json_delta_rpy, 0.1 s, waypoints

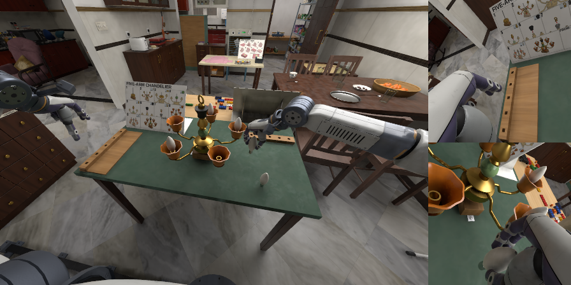R 587 -64 968, 1 0 -100, 64 77 1, 28, tips 15 26 124, 23 69 125, 6 69 125, -10 42 56, -22 42 51. L 449 551 1076, 8 4 -100, -86 -50 -9, 96, tips 15 10 124, 24 -101 126, 6 -104 125, -10 -40 66, -22 -39 59. Base. Head 11 42. Camera 132 15 1372, 73 13 -67, 18 -98 0

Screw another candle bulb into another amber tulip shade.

{"right": {"position": {"x": -28.8, "y": 45.5, "z": 60.0}, "rotation": {"roll": -0.1, "pitch": -0.1, "yaw": 17.8}, "grip": 0.15, "thumb": {"thumb_x": 0.5, "thumb_y": 12.2, "thumb_z": -3.1}, "index": {"index_x": -0.8, "index_y": -6.3, "index_z": -1.3}, "middle": {"middle_x": 0.3, "middle_y": -6.4, "middle_z": -1.5}, "ring": {"ring_x": 0.7, "ring_y": -0.5, "ring_z": 0.7}, "little": {"little_x": 0.5, "little_y": 0.1, "little_z": 0.2}}, "left": {"position": {"x": 0.2, "y": -0.1, "z": 0.1}, "rotation": {"roll": 0.0, "pitch": 0.2, "yaw": 0.1}, "thumb": {"thumb_x": 0.1, "thumb_y": 0.2, "thumb_z": 0.0}, "index": {"index_x": 0.2, "index_y": -3.2, "index_z": -1.2}, "middle": {"middle_x": -0.1, "middle_y": -0.3, "middle_z": 0.3}, "ring": {"ring_x": 0.0, "ring_y": 0.1, "ring_z": -0.1}, "little": {"little_x": 0.2, "little_y": 0.0, "little_z": 0.1}}, "base": {"forward": 0.0, "left": 0.1, "turn_left": 0.0}, "head": {"pan": -0.5, "tilt": 0.0}}
